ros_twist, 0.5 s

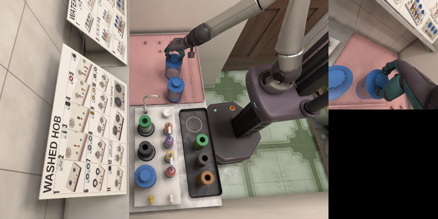R 490 -234 999, 0 0 -100, 91 -42 0, 40, tips 15 19 124, 24 74 125, 5 73 125, -10 40 62, -21 40 55. Base. Camera 666 402 1881, -8 -37 -92, -99 14 3

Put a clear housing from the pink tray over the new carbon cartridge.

twist: {linear: {x: 0.075, y: 0.022, z: 0.123}, angular: {x: -0.01, y: -0.03, z: 0.05}}
gripper: {position: 0.025}
thumb: {thumb_x: 0.000, thumb_y: 0.000, thumb_z: 0.000}
index: {index_x: 0.000, index_y: 0.000, index_z: 0.000}
middle: {middle_x: 0.000, middle_y: 0.000, middle_z: 0.000}
ring: {ring_x: 0.000, ring_y: 0.002, ring_z: -0.008}
little: {little_x: -0.001, little_y: 0.000, little_z: -0.005}
cmd_vel: {linear: {x: 0.000, y: 0.000}, angular: {z: 0.000}}
